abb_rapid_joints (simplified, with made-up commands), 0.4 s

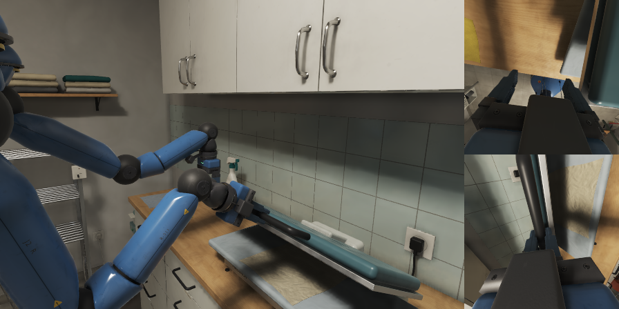R joints -7 9 123 -6 -74 95, 621 -173 291, 85 0 -52, -52 0 -85, 18. L joints 0 49 66 0 -115 0, 682 216 243, 0 0 -100, 0 -100 0, 94. Torso joints 818. Camera 165 -710 597, 55 81 -20, 83 -56 0
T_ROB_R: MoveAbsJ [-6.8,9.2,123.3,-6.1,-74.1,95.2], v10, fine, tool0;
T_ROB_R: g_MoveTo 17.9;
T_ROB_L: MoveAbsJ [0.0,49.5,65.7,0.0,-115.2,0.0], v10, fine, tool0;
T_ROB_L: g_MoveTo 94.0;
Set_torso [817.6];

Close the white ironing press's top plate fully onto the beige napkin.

T_ROB_R: MoveAbsJ [-7.8,-4.4,118.5,-9.1,-51.5,99.0], v300, fine, tool0;
T_ROB_R: g_MoveTo 0.1;
T_ROB_L: MoveAbsJ [0.0,49.6,65.4,0.0,-115.0,0.0], v10, fine, tool0;
